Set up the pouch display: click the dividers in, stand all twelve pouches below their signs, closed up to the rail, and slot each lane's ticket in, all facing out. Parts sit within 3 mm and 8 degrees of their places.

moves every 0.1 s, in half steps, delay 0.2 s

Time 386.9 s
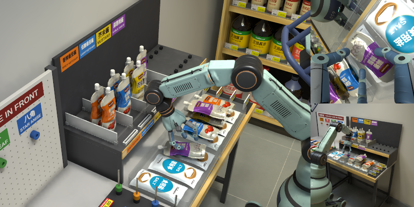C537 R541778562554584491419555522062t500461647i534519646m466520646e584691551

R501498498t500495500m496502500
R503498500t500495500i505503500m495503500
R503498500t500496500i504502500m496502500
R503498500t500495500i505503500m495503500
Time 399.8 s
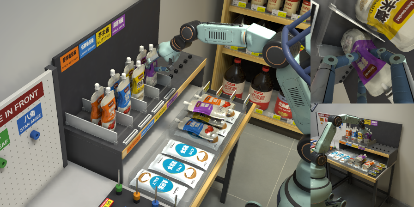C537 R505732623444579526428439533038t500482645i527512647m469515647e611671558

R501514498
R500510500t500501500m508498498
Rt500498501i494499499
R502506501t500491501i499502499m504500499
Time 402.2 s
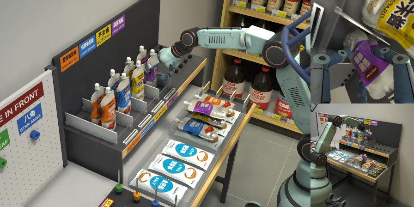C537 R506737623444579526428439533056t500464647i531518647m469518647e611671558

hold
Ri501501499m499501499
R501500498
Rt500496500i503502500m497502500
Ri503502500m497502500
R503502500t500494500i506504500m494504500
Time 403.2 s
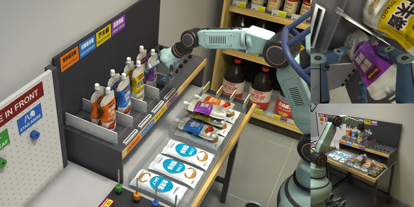C537 R507738622444579526428439533074t500455647i539523646m461523646e611670558

R501502498t500496500
R504502498t500494500i505503500m495503500
R504504498t500496500
Rt500496500i504502500m496502500
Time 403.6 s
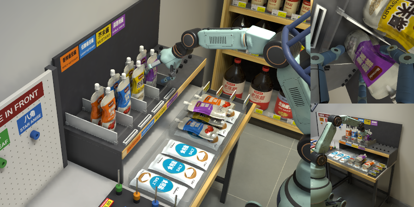C537 R507738622444579526428439533086t500449647i544525646m456525646e611670558

R501502498
R504502498498500499500
R511498495496500492500
R519494491494500488500
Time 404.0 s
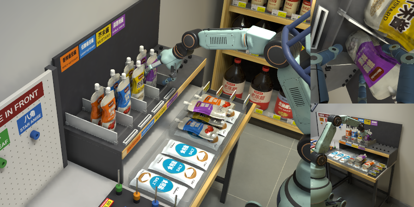C537 R508739622444579526428439533095t500444647i548528646m452528646e612670558

R528490485494500488500
R534484483494500488500
R533482485495500489500
R525486489
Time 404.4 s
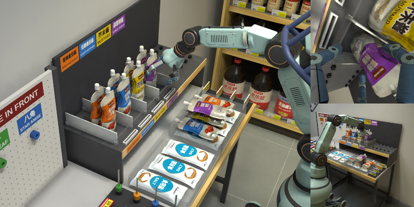C537 R512738620450583523424445535096t500444647i549528646m452528646e613669557

R514494495498500496500
hold
hold
hold
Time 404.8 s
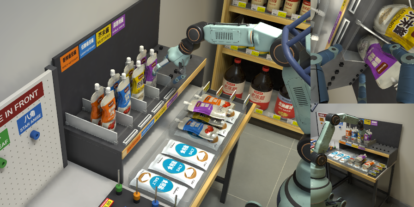C537 R518735617454586521422450536096t500444647i549528646m452528646e616667555

hold
hold
R511506498497500493500t500496500i503502500m496502500
R526516499494500484500
R544528497489502470500
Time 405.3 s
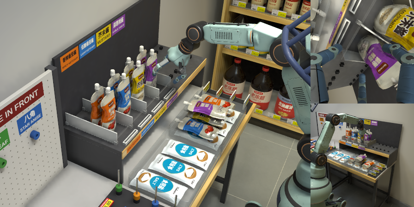C537 R518735617455587520421451536096t500444647i549528646m452528646e616667555

R563538498486502458500
R576544498483500448500
R587552496479500440500
R590556496477502439500
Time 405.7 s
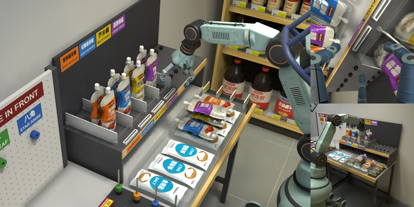C537 R530742617478597513412475540103t500440647i551530646m448530646e613669558

R591558497477502439500
R586554498481502442500
R580550496483502446500
R567542496484500454500
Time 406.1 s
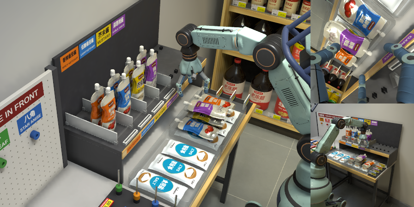C537 R550754616521598498411520541104t500440647i552530646m448530646e605677565

R551534497487500463500
R537524497492500474500
R524516498494500484500
R513508499497500490500
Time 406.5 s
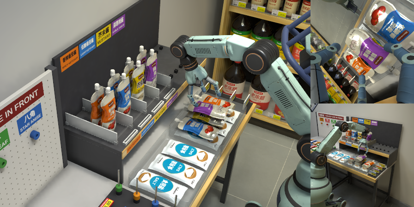C537 R564762615550586489423550538104t500440647i552530646m448530646e599685571

hold
hold
hold
R501516498500502500500
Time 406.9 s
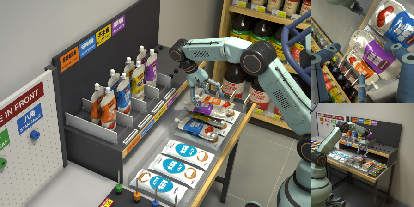C537 R566763615555582487426556537104t500440647i552530646m448530646e597687572

R501532498500504500500
R500540500
R500540500499502502500
R498540499
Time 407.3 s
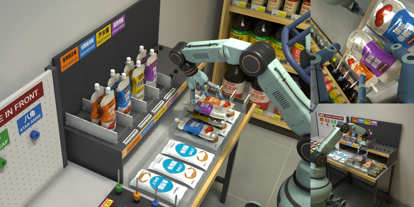C537 R566767615555582486426556538104t500440647i552530646m448530646e597688573

R500538500500502500500
R500536500
R500530500
R500526500
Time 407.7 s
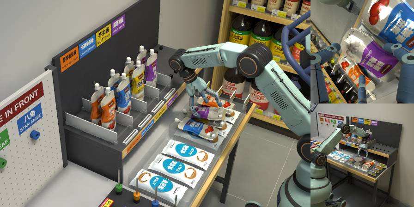C537 R566776615555582485427556539104t500440647i552530646m448530646e595691574

R500522500
R500512500
hold
hold
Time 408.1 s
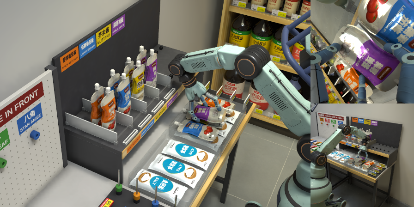C537 R566781615555582485427556539104t500440647i552530646m448530646e594694575

Rt500503500i498499500m503499500
R498502499
R497502500t500504500i497498500
Rt500506500i494497500m506497500
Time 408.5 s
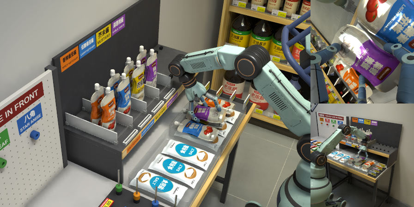C537 R566781615555582485427556539102t500441647i551529646m449529646e594694576

R499502502t500504500i495497500
R499502502
R496502502t500502500i495497500m504497500
hold
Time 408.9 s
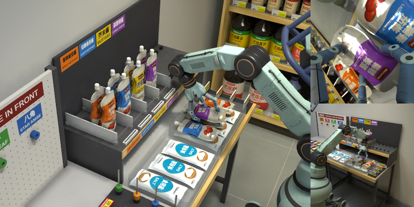C537 R566782615555582485427556539091t500445647i547527646m454527646e593694576

R499504502t500509500i495498500m505497500
R499504502t500504500i495498500
R496502502t500510500i495498500m505498500
R496502502t500505500m504498500
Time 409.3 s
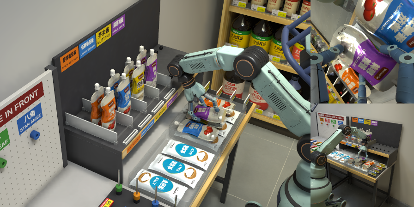C537 R565782615555582485427556539084t500448647i544525646m459524646e593695576

Rt500511500i495498500m504498500
R498502503t500500499m504498500
R496504502i491495500m504498500
R496504502t500499500i495498500m504498500
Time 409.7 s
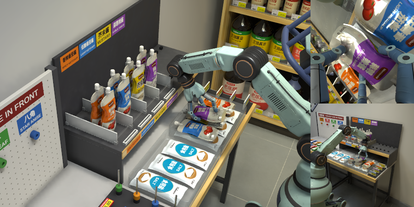C537 R565782615555582485427556539076t500452647i541523647m462522646e593696576

Rt500501500i490495500m504498500
R499502502t500501500i495499499m504498500
R498502503t500501500i489495500m504498500
R499496502t500504500i496499499
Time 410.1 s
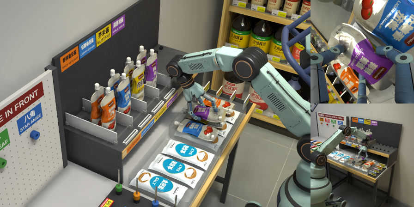C537 R564783616555582485427556539074t500447646i537520647m465520646e592696576

R500490500t500507500i493498499m506498499
R500484500m506498499
R503476500t500507500
R506468499t500505500i492497498m506497499
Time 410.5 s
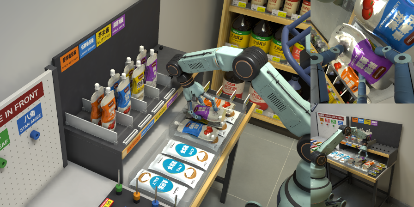C537 R564782616555582485427556539072t500448646i536519647m466519647e592696576

R508464496t500504500i491496498m507497499
R508464496t500504500i499501500m504498500
R507476497t500512500i500501500m506498500
R503492500t500512500m505498500
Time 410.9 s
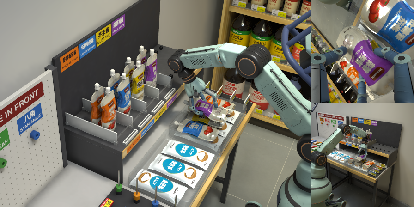C537 R566775615555582485427556539062t500456646i533518647m469517646e594693575

Rt500512500i499500500
R500500500t500505500m506497499
Rt500505500i499500499
Rt500504500m506497499
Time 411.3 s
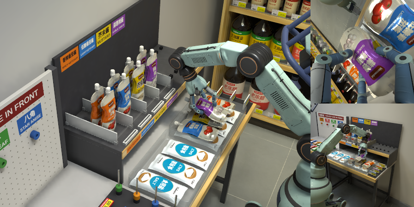C537 R566773615555582485427556539056t500469647i537521647m470517647e595691574

R500496500i498500499m506497499
R500492500t500502499i494497499m505497498
Rt500503498i491495498m508496497
Rt500503499
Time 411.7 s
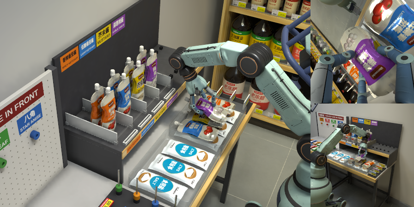C537 R566773615555582485427556539053t500473647i539522647m473516647e595691574

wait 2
Ri493497499
Rm506497499
R500498500t500502500
R503492500503498510500i493497499
R507484497506498519500i492497499
